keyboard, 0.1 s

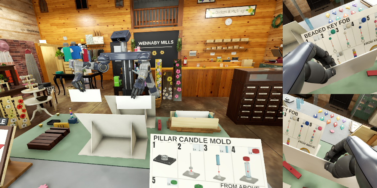R -452 261 976, 36 93 -11, -13 -6 -99, 0, tips 14 42 124, 23 54 125, 6 53 125, -10 43 56, -22 42 51. L -67 302 900, -34 94 1, 6 1 100, 0, tips 15 -42 124, 24 -53 125, 6 -53 125, -10 -42 56, -22 -42 51. Base. Camera 1446, -1 30 95, 100 3 0

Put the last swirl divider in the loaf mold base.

B -2 32 0.0
